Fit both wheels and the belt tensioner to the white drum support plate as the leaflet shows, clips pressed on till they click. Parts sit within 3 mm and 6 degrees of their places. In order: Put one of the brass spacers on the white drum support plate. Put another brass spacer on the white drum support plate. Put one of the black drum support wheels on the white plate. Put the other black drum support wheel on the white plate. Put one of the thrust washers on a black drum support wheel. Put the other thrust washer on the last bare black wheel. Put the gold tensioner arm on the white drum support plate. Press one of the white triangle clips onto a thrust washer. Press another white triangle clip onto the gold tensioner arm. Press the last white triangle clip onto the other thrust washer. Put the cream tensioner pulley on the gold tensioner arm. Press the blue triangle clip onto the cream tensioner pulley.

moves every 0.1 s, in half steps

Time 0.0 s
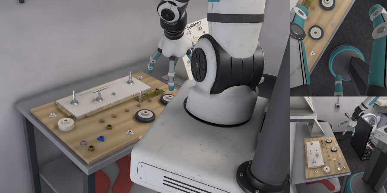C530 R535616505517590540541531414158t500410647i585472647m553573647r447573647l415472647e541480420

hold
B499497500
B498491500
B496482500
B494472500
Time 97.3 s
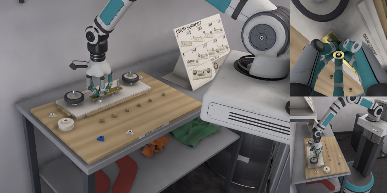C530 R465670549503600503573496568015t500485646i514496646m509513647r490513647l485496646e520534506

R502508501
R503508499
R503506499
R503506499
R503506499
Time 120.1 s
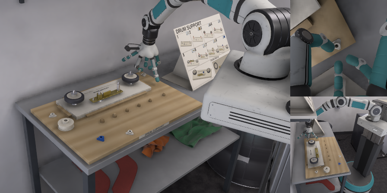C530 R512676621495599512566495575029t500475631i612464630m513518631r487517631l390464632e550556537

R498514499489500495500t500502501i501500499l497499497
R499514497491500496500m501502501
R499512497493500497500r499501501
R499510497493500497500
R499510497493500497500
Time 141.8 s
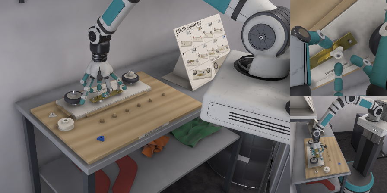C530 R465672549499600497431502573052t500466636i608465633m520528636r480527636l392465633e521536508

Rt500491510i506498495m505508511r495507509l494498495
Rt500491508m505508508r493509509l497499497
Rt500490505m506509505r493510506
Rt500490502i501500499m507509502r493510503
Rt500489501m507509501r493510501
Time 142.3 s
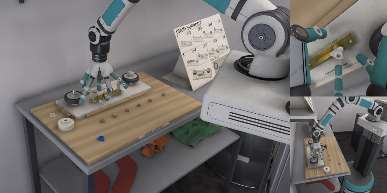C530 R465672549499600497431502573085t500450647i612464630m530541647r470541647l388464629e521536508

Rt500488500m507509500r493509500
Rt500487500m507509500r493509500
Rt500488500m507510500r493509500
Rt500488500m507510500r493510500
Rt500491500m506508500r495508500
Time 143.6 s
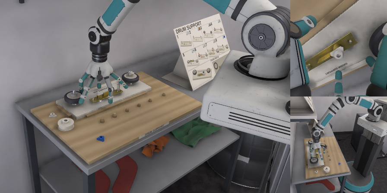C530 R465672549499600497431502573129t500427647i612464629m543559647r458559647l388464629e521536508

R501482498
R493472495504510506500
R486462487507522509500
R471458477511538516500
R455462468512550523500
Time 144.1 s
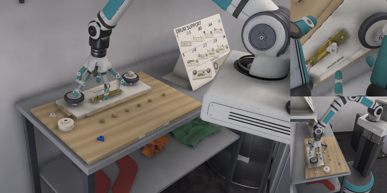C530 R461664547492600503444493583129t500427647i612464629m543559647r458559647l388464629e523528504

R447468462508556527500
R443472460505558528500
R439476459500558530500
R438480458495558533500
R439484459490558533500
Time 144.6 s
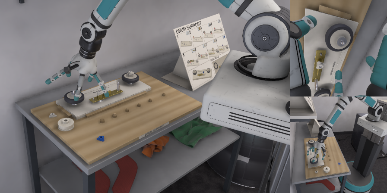C530 R444658536471594515498483599129t500427647i612464629m543559647r458559647l388464629e521521494

R439486459488556534500
R439488459483556534500
R438490458479554533500
R438492458476552531500
R438496458472552529500
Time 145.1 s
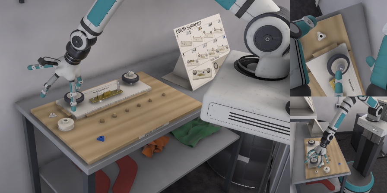C530 R426655525453586520550507587129t500427647i612464629m543559647r458559647l388464629e516523487

R444498463474546526500
R453502469476538520500
R465506476481528514500
R477510483485520509500
R489506491
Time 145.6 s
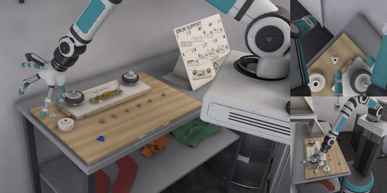C530 R414656517446582519571533562129t500427647i612464629m543559647r458559647l388464629e512528484

R497500497
R502498501500500500500
hold
hold
R490514509
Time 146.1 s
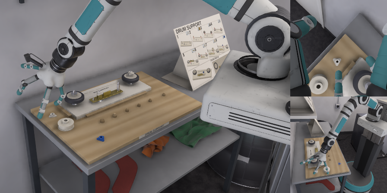C530 R413657517446582518572533561129t500427647i612464629m543559647r458559647l388464629e511529483

R478530515
R479538513
R489536506
R497530501
R502524501
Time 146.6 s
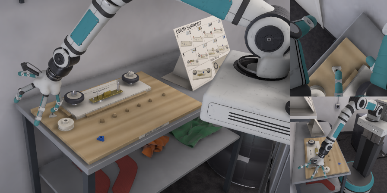C530 R409667519446582518572533561129t500427647i612464629m543559647r458559647l388464629e508539485

R502516501
R504512502
hold
Rr498502500
R497502497
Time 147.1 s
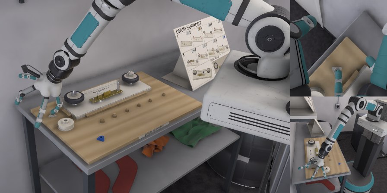C530 R409669519447582518572533561128t500427647i612464629m543559647r459557647l388464629e507541485

R492502492
R485502489499500502500r497504500
R480502487r496503500
R480504487499500502500
R481502488r496499500
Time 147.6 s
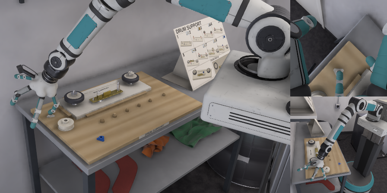C530 R406669518447583518572533561131t500427647i612464629m543559647r459562646l388464629e506543484

R487498490498500504500
R495492491r495497500
R505486493498504506500r496497500
R509484493495508507500r498498500
R518486495491514507500r502500500
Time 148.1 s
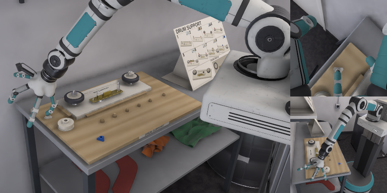C530 R405666516445582518574537557131t500427647i612464629m543559647r454559646l388464629e506541484

R524490495486520507500r503500500
R521490496489520506500
R519494495491516505500
R518494495491514505500
R517494496491512505500
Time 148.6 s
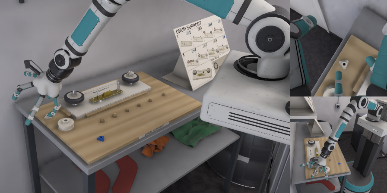C530 R410665514444581519579546540130t500427647i612464629m543559647r457559646l388464629e508536483

R523492497486516507500
R528490495483522508500
R528490495483522510500
R526492496485520509500
R519492495489516506500
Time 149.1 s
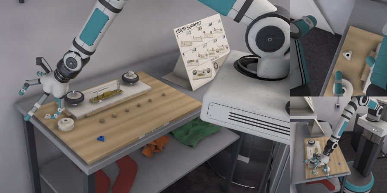C530 R416663513442579519581556518130t500427647i612464629m543559647r457559646l388464629e510531483

R515494496492512503500
R509496499495506502500
hold
R502498501
hold
Rr501499500
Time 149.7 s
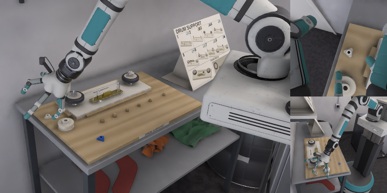C530 R417663513442579518581557514130t500427647i612464629m543559647r457559646l388464629e510530483

R504498502499500497500t500504500m498497500r503496500
R503500503500500496500t500507500m496495500r505493501
R503502503498502495500t500510500m494492500r506492501
R504504502498502495500t500509500m493491500r507491500
R503506503497500492500t500506500m493491500r507491500
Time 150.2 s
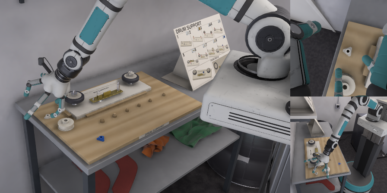C530 R418664513445582518584553512106t500438647i612464629m536550647r464549647l388464629e510530483

R503506503498500490500t500505500m493491500r506491500
R505508504496500489500t500505500m494491500r506491500
R505508504496502489500t500506500m493491500r506491500
R502508505496502489500t500508500m493491497r507491496
R502508505495500487500t500509500m493491493r507491492
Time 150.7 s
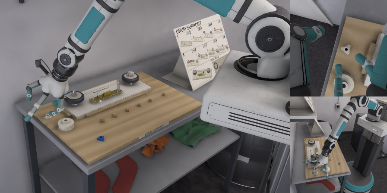C530 R418667514454588516589545510077t500448647i612464629m526536645r474535645l388464629e509533483

R505510504495500487500t500510499m493491489r507491489
R505510504495502487500t500511495m494491489r506492490
R502510505497502488500t500511491m494492492r506492493
R502508505496500489500t500511489m494492497r506492497
R505510504494500489500t500510491m498497499r502497499
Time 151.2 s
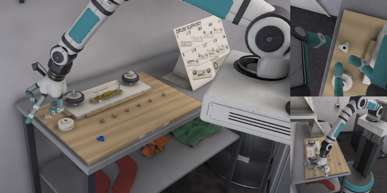C530 R419670515465593512594534508043t500466636i612464629m516522633r484522633l388464629e508538484

R504510506495502487500t500510495m498497500r502497500
R502510505497502488500t500507498m499498500
R502510505497500488500t500501501m499499499r501499499
R503510503495500487500t500499500i497501502m496495497r504495497l502501502
R505510504495502487500t500495499i501500500m499499500r501499500l499500500
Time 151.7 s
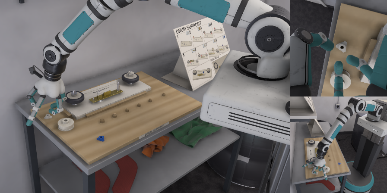C530 R419674516477597508597522505033t500472633i611464631m513519631r487518631l388464630e506544485

R502510505496502489500t500500499
R502512505496502489500t500504499
R503512503495500487500t500506497i499500501m498497498r502497498l502500502
R503512503495500487500t500501500i500499500m501500500r499500500l501500500
R503512503496502489500t500501501
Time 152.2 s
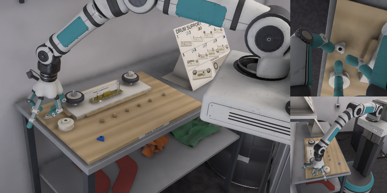C530 R419678516489599504599511503030t500475631i613463629m513518632r487518632l389464631e504553486

R503510503496502489500r499502501l499500499
R503508503498500490500i500501500l498499498
R503510503497500492500
R504510502497500492500l496499496
R504510502497500492500
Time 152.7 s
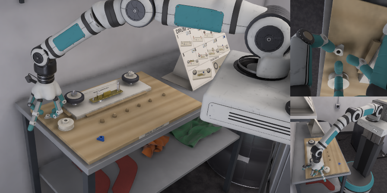C530 R420681517497600501600503503032t500476633i613464629m514519632r486519632l390464632e504563487

R502508501498500495500
R504508502498502495500
R504508502
R502508501
R502506501
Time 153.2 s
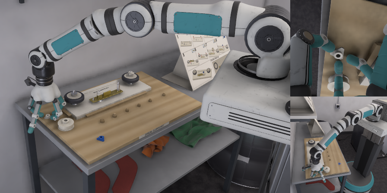C530 R420684517501600500600499502032t500476633i613464629m514519632r486519632l389464631e504571487

R504506500
hold
hold
Rt500502500m498498500r501498500l498499498
Rt500505500m497497500r502496500
Rm497497500
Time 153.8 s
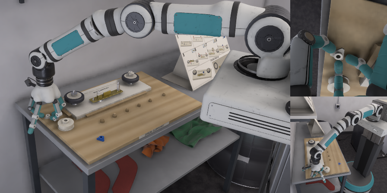C530 R420684517500600500600500502026t500479632i613464629m513517632r487517632l389464631e504571487

Rt500504500m497497500r503496500
Rt500504500m497496500r503497500
Rr503497500
Rt500504500m497496500r503496500
Rt500501499i499500501m499499499r501499499
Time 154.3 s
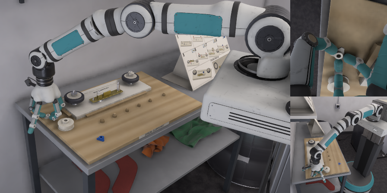C530 R420684517500600500600500502019t500483633i613464629m511514633r489514633l389464631e504571487

Rt500503497i496501504m498497497r502498497l501500500
Rt500505496i494501505m497496496r503496496l504501503
R502502501i494502505l506502505
Rt500504497i494502505l505502504
Ri494502505l503501502
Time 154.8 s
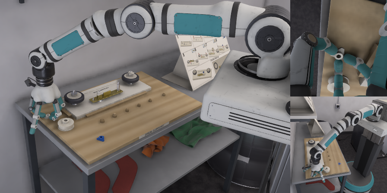C530 R420684517501600500600499502020t500483632i606466635m511515632r489514632l399467639e504572487

Ri494502505l501500501
Ri494502504
R503496499l499500499
R504482500
R506466502500498500500i494502504r503497497
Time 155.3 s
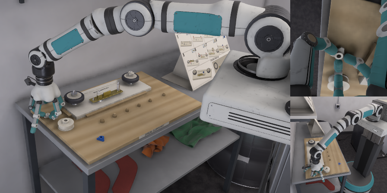C530 R420682517501600500600499502019t500483632i600467639m511514633r489514632l404469642e504570487

R511448509500494500500t500503498i494502504m497497497r503498498
R524440521500490500500i494502504
R541438542500486500500i496501502l495498497
R554442556498482499500
R562446564498480499500
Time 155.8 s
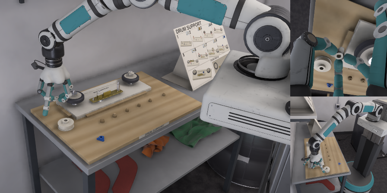C530 R429667527500600500599500515019t500483632i593470643m511514633r489514632l402468641e507551491

R562458564500480500500i498501501m496497497
R558472558500482500500t500504498i497501501m496496497
R547488547501484498500t500504497m496496496
R531502533501488498500i497501501l499500499
R520510519
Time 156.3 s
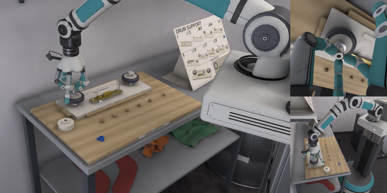C530 R441663539501600500596499529019t500483632i590471645m511515633r489514632l402468642e513541498

R509508508500498500500t500502498m496497497r503499498
Ri501500500
R503498499
Rt500502499l495498497
R501498498502500501500t500504498i502499499m495496496r504497498l494498496
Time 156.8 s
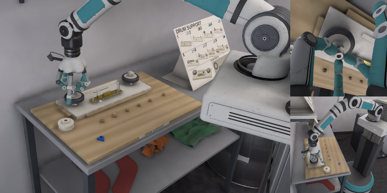C530 R441664540501600501596499529020t500483632i590471645m511515633r489514632l403469642e513541499

R502502496507500503500t500508495i503499498m493493493r506494495l494498496
R502504496510500507500t500510493i501500499m492491492r507493494l497499498
R502504496507500505500i499500500m491491491r507492493
R503506499t500510493i498501501
R503508499r507492493l501500500
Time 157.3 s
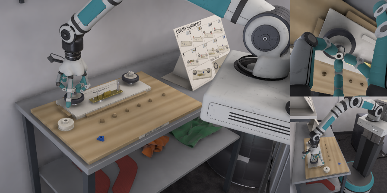C530 R441666539498600506596501529019t500483632i591471644m511515633r490514632l400467640e513540498

R502508501i498501501
R502508501
R503506499l504501502
R503502499l506502503
hold
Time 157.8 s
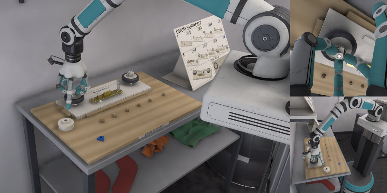C530 R441668539498600506596501529019t500483632i589471645m511515633r490514632l406469643e513541498

Rl506502503
hold
R502500501
R502506501
R503510499t500511492m490490490r508492492l502501501
R503514499t500512491m489489489r509491491
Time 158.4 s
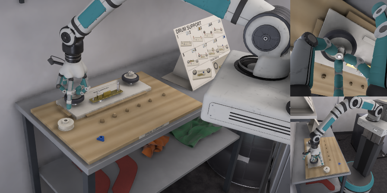C530 R441668540497600506596501529019t500483632i589471645m512515633r490514632l410471645e512542498

R503516499t500514490m488488487r510489490
R503516499m487487487
R503516499
Rt500512492m488488489
R504512500t500511492i501500500m492489492r507490492l499500499
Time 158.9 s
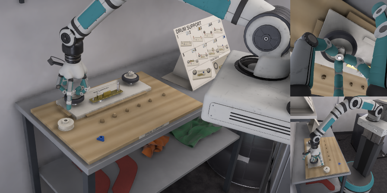C530 R441669539497600506596501529018t500484631i589471645m511515632r490514631l411471645e512543498

R504504500t500508494i502499499m493491494r506492494l497499499
R504498500t500506496i505498498m494493496r504494496l495498497
R504494500t500504498i507498497m496495498r503497498l493498496
R503492499t500501499i508497495m497497499r501499499l492497495
Rt500502499i508497495l491497495
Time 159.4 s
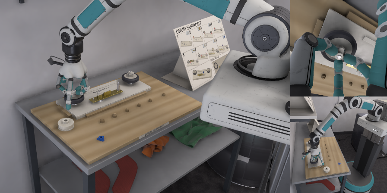C530 R441668540498600506596501529018t500484631i598468641m511514633r490513633l403468640e512542498

R503494499i507497495l492497495
Ri506498496r502498498l494498496
Ri504499497
R503498499
Rl498500499
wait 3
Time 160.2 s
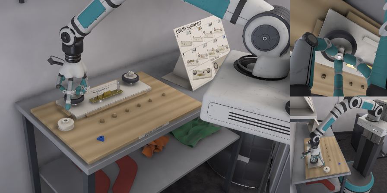C530 R441668540498600506596501529018t500484632i605466635m511514633r490513633l394466635e512541498

Rl500499499
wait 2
Rt500501499m498498498r502499498l499500500
R503496499m499499499r501499499l500500501
R503494499t500499500m500501500r500501500
Rr499501500l501500500
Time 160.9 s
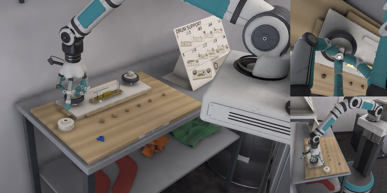C530 R441668539498600505596501529018t500484631i605466635m511515633r490514633l393465635e512541498

Rm501501500r499501500l501501500
Rt500498500m501501500r499501500
Rt500497500m502503500r498502500l501501501
Rt500493500i502499498m504506499r496506500l495498495
Rt500494501i505499496m504507499l492497494
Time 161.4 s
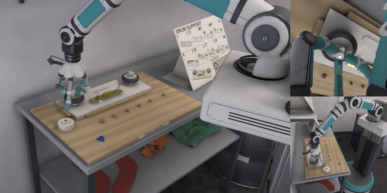C530 R441668539498600505596501529026t500479632i606466635m514518633r487517633l398467639e513541498

Ri505498495m502503500l491497492
Ri505498496m500501500
Rt500499500m499499500l495498495
R503496499
R503490499l498499498
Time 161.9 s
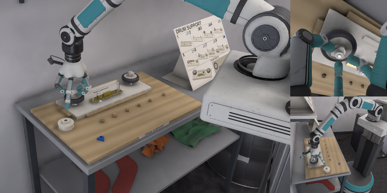C530 R441668539498600505596501529034t500475632i613463629m515520633r485520633l389464630e513541498

R503482499
R506478492503494508500
R510476482507484514500
R517480461512474523500
R523484447518466529500
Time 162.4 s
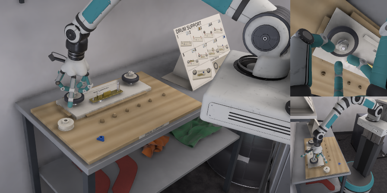C530 R442663535487599510591508540034t500475632i612463630m515520633r485520633l388463629e516530495

R528490434523460534500
R530494426525456533500
R531500424527454529500
R531502424528454525500
R528502429526460520500
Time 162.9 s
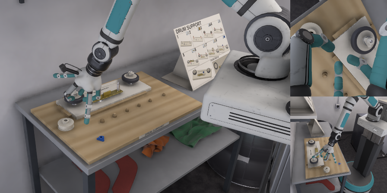C530 R449662516454587520564517575034t500475632i612463630m515520633r485520633l388463629e520516486

R525502437522464514500
R519502451518472508500
R513502464511480505500
R508502482506490502500
R505500493502496501500
